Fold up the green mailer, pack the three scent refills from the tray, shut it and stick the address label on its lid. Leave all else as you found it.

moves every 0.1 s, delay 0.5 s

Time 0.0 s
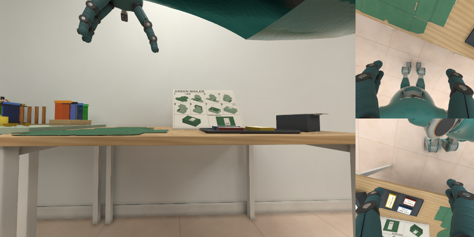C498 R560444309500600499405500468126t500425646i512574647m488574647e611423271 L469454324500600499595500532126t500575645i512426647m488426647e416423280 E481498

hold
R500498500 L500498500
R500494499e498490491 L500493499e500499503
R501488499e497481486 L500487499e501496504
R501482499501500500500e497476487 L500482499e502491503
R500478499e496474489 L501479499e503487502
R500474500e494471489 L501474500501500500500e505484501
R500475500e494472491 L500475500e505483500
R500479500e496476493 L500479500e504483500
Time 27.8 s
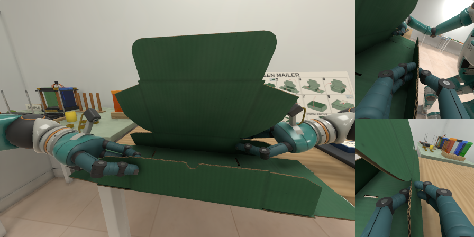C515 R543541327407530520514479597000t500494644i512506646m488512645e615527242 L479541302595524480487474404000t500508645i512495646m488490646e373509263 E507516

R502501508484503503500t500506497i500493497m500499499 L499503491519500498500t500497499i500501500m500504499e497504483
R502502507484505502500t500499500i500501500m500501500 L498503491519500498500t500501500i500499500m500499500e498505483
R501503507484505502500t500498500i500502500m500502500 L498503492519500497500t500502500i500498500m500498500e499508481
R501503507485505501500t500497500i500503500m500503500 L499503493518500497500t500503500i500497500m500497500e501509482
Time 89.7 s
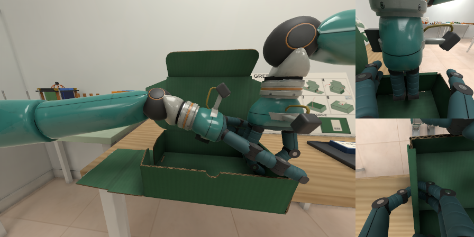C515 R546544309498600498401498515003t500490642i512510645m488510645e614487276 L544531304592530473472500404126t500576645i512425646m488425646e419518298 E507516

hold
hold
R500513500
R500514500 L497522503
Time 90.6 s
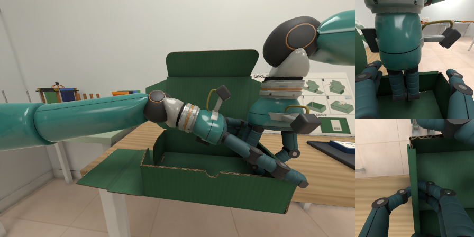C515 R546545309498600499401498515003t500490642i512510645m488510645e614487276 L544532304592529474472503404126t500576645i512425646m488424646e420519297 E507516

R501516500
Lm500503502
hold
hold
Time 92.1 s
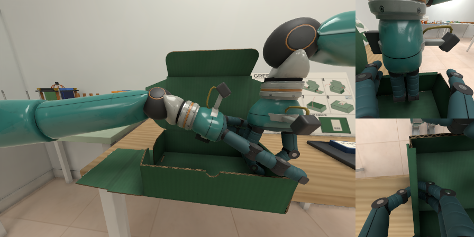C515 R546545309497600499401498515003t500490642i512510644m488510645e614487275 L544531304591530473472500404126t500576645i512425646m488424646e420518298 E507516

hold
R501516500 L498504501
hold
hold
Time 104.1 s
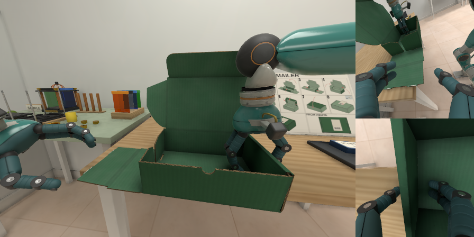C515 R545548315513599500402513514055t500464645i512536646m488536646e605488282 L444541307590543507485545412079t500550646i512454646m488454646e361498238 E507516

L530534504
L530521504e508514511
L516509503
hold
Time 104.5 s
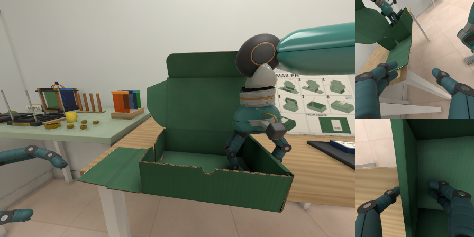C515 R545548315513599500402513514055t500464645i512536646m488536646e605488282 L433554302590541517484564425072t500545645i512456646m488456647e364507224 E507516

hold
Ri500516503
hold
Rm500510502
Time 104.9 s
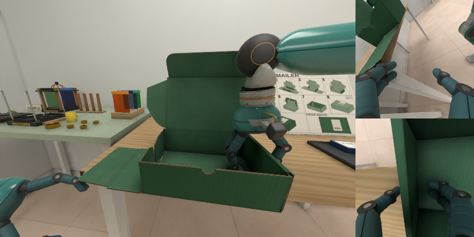C515 R545548315513599500402513514055t500464645i512536646m488536646e605488282 L443569302590541516484565425075t500546645i512455647m488455647e370518227 E507516

hold
Ri500517502
L500501502
Rm500509501
hold
L507500500t500503500i500497500m500496500
Ri500518502 L521498496
L531497494500499501500
L533496494
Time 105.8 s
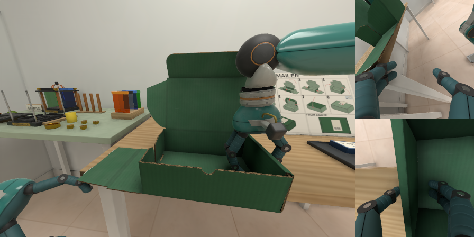C515 R545548315513599500402513514055t500464645i512536647m488537647e605488282 L444570302589542517484564425075t500546645i512455647m488455647e370518228 E507516

L530490495501500501500m500500501
L526482497502502502500i500499500m500501500
Ri500518501 L521475499502503502500m500501500e491484517
Rm500508500 L517472502503504502500
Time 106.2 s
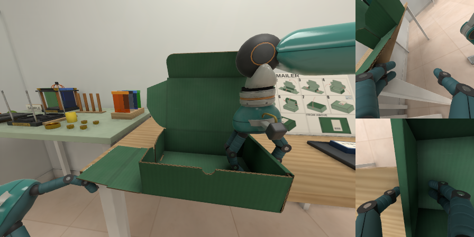C515 R545548315513599500402513514055t500464645i512536647m488537647e605488282 L450569301589542517484564425079t500549645i512453647m488452647e370518228 E507516

L515470505504505502500
L514469507505506501500
Ri500518502m500508501 L513470510506506499500i500498500
L513471513506507497500i500496500
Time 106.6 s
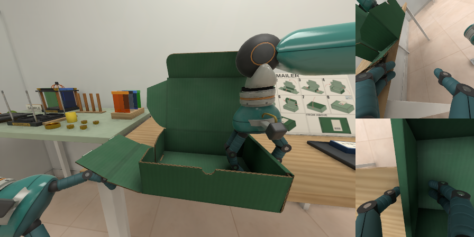C515 R545548315513599500402513514055t500464645i512536647m488537647e605488282 L462563299588543517482566427080t500549645i512452647m488452647e369517230 E507516

Rm500507501 L514474516506507495500
L516476518506507494500i500495500
Ri500519502 L518480518505507494500
L521484517503508497500
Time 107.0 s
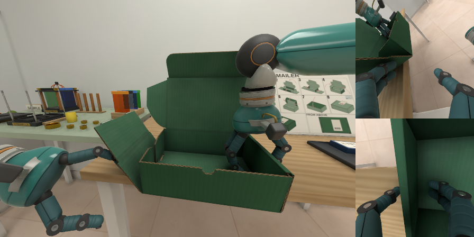C515 R545548315513599500402513514056t500464645i512536646m488537646e605488282 L468550300589544513475570433079t500549645i512455647m488452647e366510239 E507516

Rm500507501 L521490514500508503500
Rm500506502 L518496509496507510500
L515500505494506515500
L513502504494505517500i500499500
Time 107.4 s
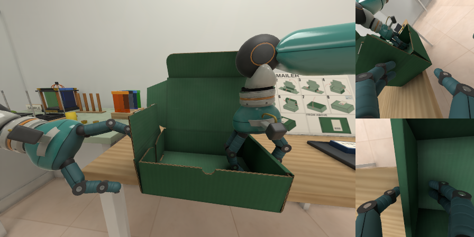C515 R545548315513599500402513514056t500464645i512536646m488537646e605488282 L475538307593536507474578442080t500549645i512452647m488452647e369513247 E507516

L513505503494503517500i500501500m500499500
L513507503493502517500i500502500e515483535
L512507504495502519500t500499500i500501500m500501500
L512505506501503521500t500487500i500509500m500511500
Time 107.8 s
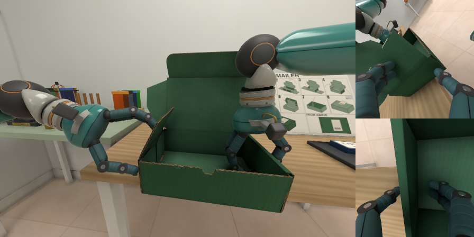C515 R545548315513599500402513514055t500464645i512536646m488537646e605488282 L483534311590543496462574445081t500549645i512450647m488452647e375514261 E507516

Rm500506502 L511505506504502520500t500475497i500518499m500520499
Ri500520502 L508504504505501518500t500478498i500513499m500516499
L507504503505500516500t500486499i500503500m500507500
L507504503505499514500t500495501i500494501m500498501
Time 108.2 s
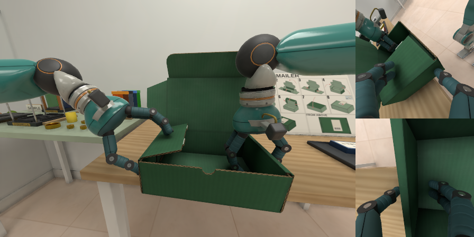C515 R545548315514599500402513514055t500464645i512536646m488537646e605488282 L488536312576564487442557442082t500550645i512451647m488451646e380505277 E507516

L507504502505498513500t500500501i500490501m500493501
Ri500521502 L506505502505499513500
L504505503505501513500m500498500
L503505503506501512500t500498500m500501500
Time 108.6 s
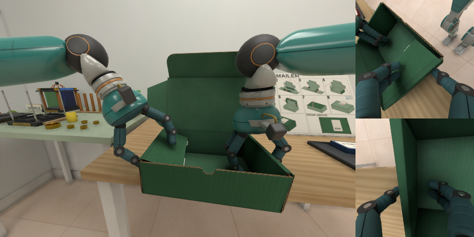C515 R545548315514599500402513514055t500464645i512535646m488536647e605488282 L490538313553584490426541447062t500542645i512465646m488462646e389499290 E507516

L502505503504502512500t500494500i500503500m500506500
Rm500505501 L502505503501503511500
L501506503499504510500
L500506502498504509500
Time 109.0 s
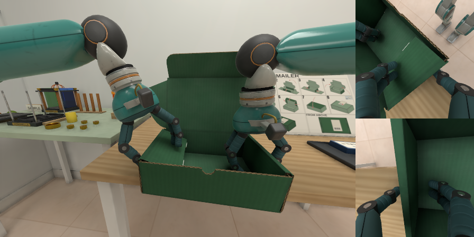C515 R545548315513599500402513514055t500464645i512536647m488537647e605488282 L491539314535594498419529450072t500545646i512456647m488456647e397496298 E507516

L500506502498504509500
L499506502498503508500
L499506503498502508500
Rm500504501 L498507503498503508500
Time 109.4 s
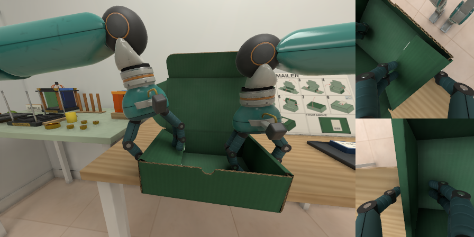C515 R545548315513599500402513514055t500464645i512536647m488537647e605488282 L491540315519598503413518454067t500542646i512457647m488459646e406493304 E507516

Ri500521501 L499506503498505507500
L499506503498508506500
L499506504499511507500
L500505505499512507500
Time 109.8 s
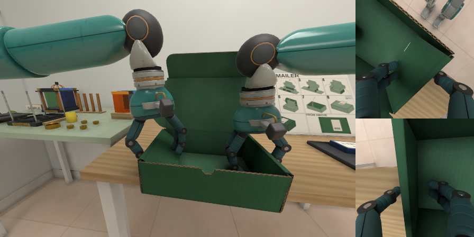C515 R545548315513599500402513514055t500464645i512536647m488537647e605488282 L490542315507600501409506459064t500539646i512458647m488460646e412492307 E507516

L501504504499512506500
L501504503499513506500t500495499i500505499m500507499
L501504502499515505500
Rm500503500 L501504502499518504500t500495500i500505500m500507500
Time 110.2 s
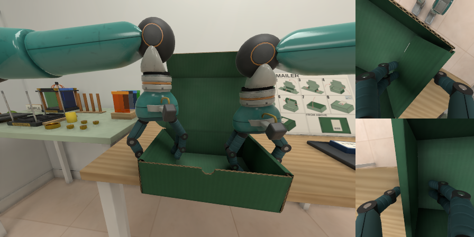C515 R545548315513599500402513514055t500464645i512536647m488537647e605488282 L490543316497600499405497468064t500539646i512458647m488460646e417491309 E507516

L500503502499515503500t500496500i500505500m500507500
L500502501t500496500m500507500
Ri500522501 Lt500496500i500504500m500507500
Rm500503501 Lt500496500i500504500m500507500
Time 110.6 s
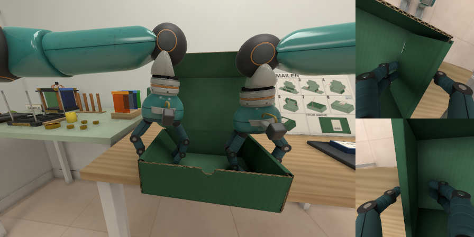C515 R545548315513599500402513514055t500464645i512536647m488537647e605488282 L490545317488599500402488487059t500537645i512460647m488461646e422490311 E507516

Lt500496500i500504500m500507500
Lt500496499i500504499m500508499
Rm500502501 Lt500496499i500504499m500508499
Lm500508499
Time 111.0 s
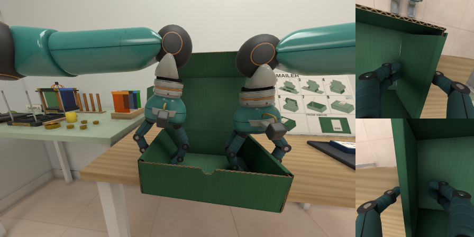C515 R545548315513599500402513514055t500464645i512536646m488537646e605488282 L490545318485599501401485504049t500532645i512465646m488466646e424489311 E507516

Li500503500
Lt500497500m500507499
hold
Li500502500m500507499
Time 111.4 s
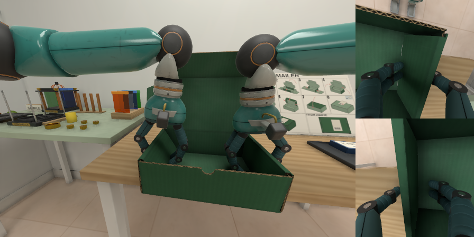C515 R545548315513599500402513514056t500464645i512536646m488537646e605488282 L490545317485599501401485503041t500527645i512470646m488469647e424489311 E507516

Rm500501501 L500501502500501500500t500496499i500503500m500508499
Lt500494499i500503500m500508499
Lt500493499i500504500m500508499
Lt500492498i500504499m500508498
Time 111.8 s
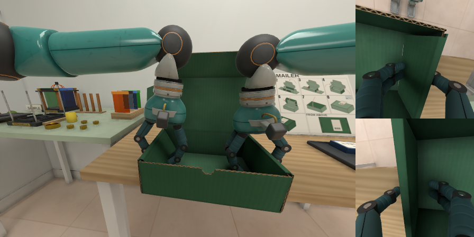C515 R545548315513599500402513514056t500464645i512536646m488537646e605488282 L490545317485599501401485503037t500526645i512473646m488471646e424489311 E507516

Lt500491497i500505499m500509498
Lt500490497i500505499m500509498
Ri500523502 Lt500489497i500505499m500509498
Rm500501502 L501501501t500488496i500504499
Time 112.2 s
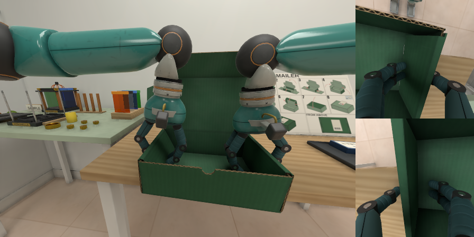C515 R545548315513599500402513514055t500464645i512536646m488537646e605488282 L490545318485599501401485504033t500524645i512476646m488474646e424489311 E507516

Lt500487496i500504499m500508498
Lt500486495i500504499m500508498
Ri500524501 Lt500486495i500504499m500509498
Lt500485495i500505499
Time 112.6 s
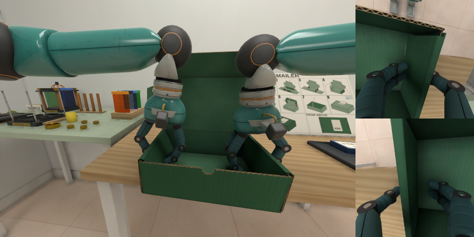C515 R545548315513599500402513514055t500464645i512536646m488536646e605488282 L490545318485599501401484504026t500523644i512480645m488478646e424489311 E507516

Lt500484495m500510498
L502501501t500483494i500505499
Ri500525501m500502501 Li500506498m500511497
Lt500482493m500512496
Ri500525500 Lt500481492i500507497m500513495
Rm500502500 Li500508497
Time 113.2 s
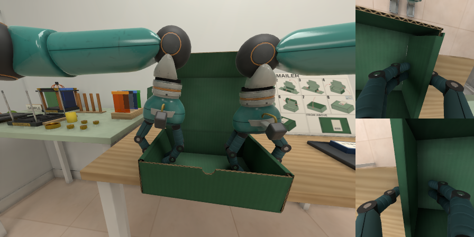C515 R545548315513599500402513514055t500464645i512535647m488536647e605488282 L489545318484599502401484504021t500520645i512483645m488480646e424489311 E507516

Lt500480491m500514495
Ri500525500 L502501502499499498500
Rm500501501 L501500502499499497500t500478490i500509497m500515495
Ri500525501 L501500502500500496500
L501500502500500496500t500477489i500510496m500516494
L501499501499500495500
L501499501499500495500t500477489i500512496m500518494
L501499502499500496500t500477489m500518493
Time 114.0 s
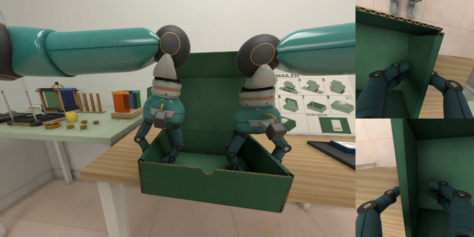C515 R545548315513599500402513514055t500464645i512536646m488537646e605488282 L489545318485599501401485504021t500520644i512484644m488481646e423489311 E507516

L501499502499500496500t500475488i500514495m500521492
Ri500526501m500500501 L501498502500500495500
L501498501500500495500i500514494
hold
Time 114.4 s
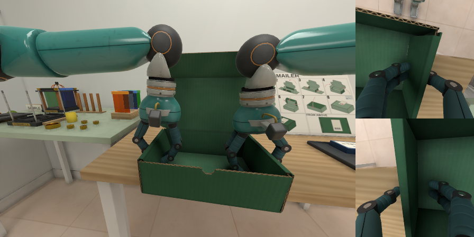C515 R545548315513599500402513514055t500464645i512536646m488537646e605488282 L489545318491600500400491504018t500518644i512484644m488481646e419490310 E507516

hold
Lt500479489i500510496m500515493
Lt500477488i500510496m500516493
Li500509497m500515494
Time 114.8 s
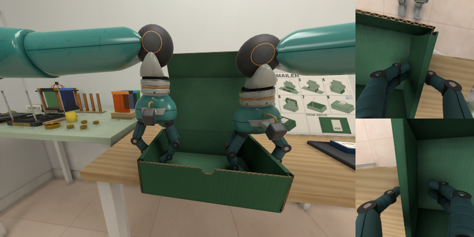C515 R545548315513599500402513514055t500464645i512536646m488536646e605488282 L488545318497600499400497504015t500516643i512486644m488483646e416490308 E507516

hold
Lt500477488m500513495
hold
Rm500500502 L504500502
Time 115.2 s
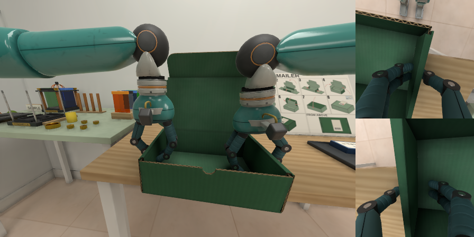C515 R545548315514599500402513514055t500464645i512536646m488536646e605488282 L488545318499600499400499504006t500513643i512491642m488488644e414490308 E507516

L503502502
L503505501
L503507501
L503510501
Rm500500501 L503512501t500478488
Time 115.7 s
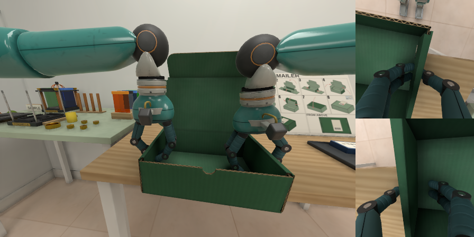C515 R545548315514599500402513514055t500464645i512536646m488536646e605488282 L487545318499600499400499504004t500512643i512493643m488490644e414490308 E507516

L503513501t500479490i500510496m500516493
L503513501
L503514501
hold
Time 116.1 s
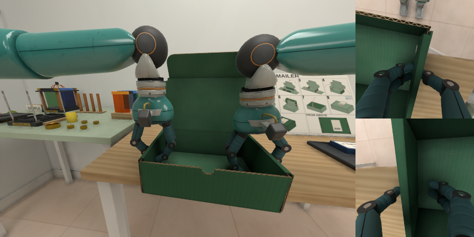C515 R545548315514599501402513514055t500464645i512536647m488536647e605488282 L487546318500600500400500505004t500512643i512492643m488490645e414491308 E507516

L503513501
hold
hold
R502498498m500499500 L501506500
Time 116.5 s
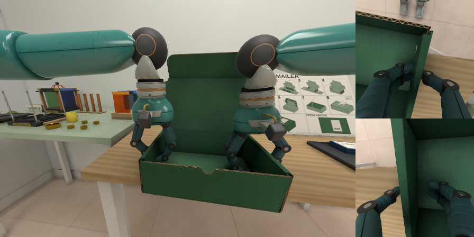C515 R545548315514599501402513514055t500464645i512536647m488536647e605488282 L487546318500600500400500505003t500512642i512492642m488490644e414491308 E507516

R503481498500500497500 L499501500
R501464500e500473505 L499500500499499499500
R501454499i500486499m500500499e500462505
R505455496i500478499e504459500
R511458493t500492500i500486499m500508500e510461493 L501501501i500512494m500517492
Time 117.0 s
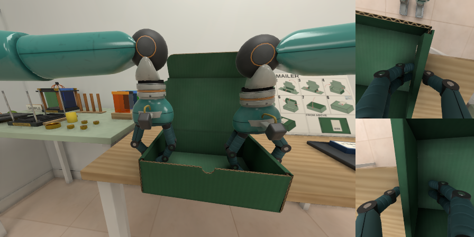C515 R545548315513599501402513514055t500464645i512536647m488536647e605488282 L487547318500600500400500505003t500512643i512493642m488490644e414491308 E507516

R519463488e516471486 L507501509
R526468484m500506500e523480479 L514501519
R531473482e526483474 L520501526500499500500
R530477482499501500500e524484473 L522501529
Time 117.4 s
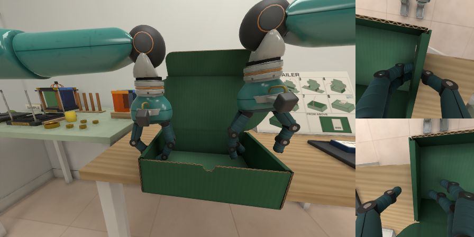C515 R546534314516599501402515514065t500464645i512557648m488535647e606478283 L487546318501600499400501504004t500511643i512491643m488489645e413491307 E507516

R519487488 L520501527500499500500
R506496496 L516501523500499500500t500486493i500508496m500512495
L509501513t500495498i500503499m500504499
L503501505t500501500i500499500m500499500
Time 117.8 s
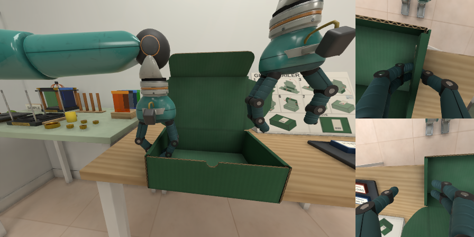C515 R554517309516599501402516514069t500457645i512543647m488542647e613464277 L490546322501600499400501504004t500511643i512491643m488489645e416491308 E507516

Lt500502500i500498500m500498500
Lt500503500i500497500m500497500
Lt500503500i500496500m500496500
Lt500509501i500491502m500490501
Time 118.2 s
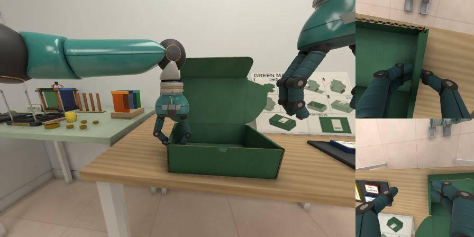C515 R562511303516599501402516515070t500456645i512543647m488543647e619460269 L498546333501600498400501503004t500511643i512491643m488489645e427490311 E507516

Lt500509501i500490502
Lt500507501i500492502
Lt500504501i500495501
L500499500t500505501i500494501m500495501
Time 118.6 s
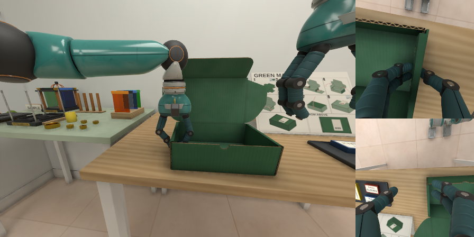C515 R562511304516599500402516515070t500456645i512543647m488543647e619460269 L499546334501600499400501502009t500514644i512488644m488487645e428490311 E507516

L500491500t500507501i500492501m500493501
L500479500t500506500m500494500
L500463499i500496500m500496500
L500454499
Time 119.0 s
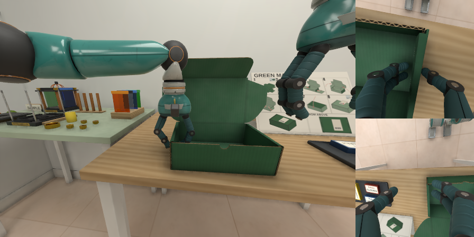C515 R562511304516599500402516515070t500456645i512543647m488543647e619460269 L499546334501600499400501502027t500523645i512479646m488478646e428490311 E507516

L501468500
L500490500
L500500500
hold
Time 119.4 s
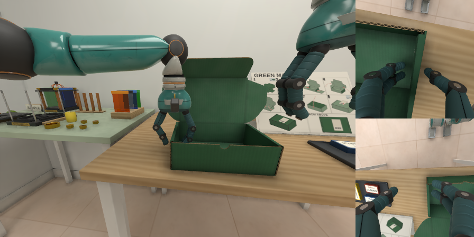C515 R562511304516599500402516515070t500456645i512543647m488543647e619460269 L499542334501600499400501502040t500529646i512472647m488472647e428488312 E507516

hold
hold
L500501499
hold
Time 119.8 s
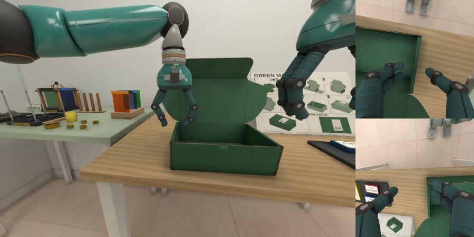C515 R562511304516599500402516515070t500456645i512543647m488543647e619460269 L499529334501600499400501502043t500531645i512470647m488470647e428482313 E507516

L500500499
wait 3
R500497500 L500497500
R500488500501500500500e499499499 L500487501501500500500e503494496
R500477500e497494497 L500476501e504486492
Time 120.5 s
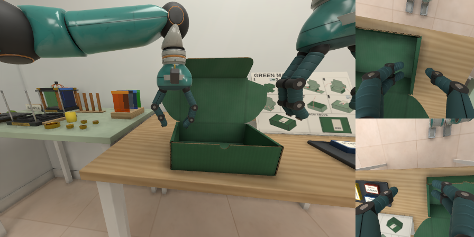C515 R562511304516599500402516515070t500456645i512543647m488543647e619460269 L499529334501600499400501502043t500531645i512470647m488470647e428482313 E507516

R500471500502500500500e496487495 L501470500502500500500e505480489
R500473499e495486494 L500473499e506481488
R500476499e494485493 L500476500e506481487
R500482500e493487492 L500483500e506483485
R500492500498500500500e493492491 L500493500499500500500e507488483
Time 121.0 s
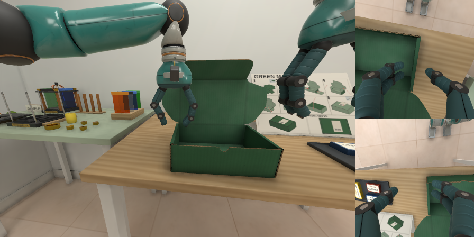C515 R562510303516599501402516515070t500456645i512543647m488543647e619463269 L499527334501600500400501502043t500531645i512470647m488470647e429484312 E507516

R500502501e494501494 L500504499498500500500e507498486
R500506501498499500500 L500508499e504505494
R500505500
L500498501500500500500
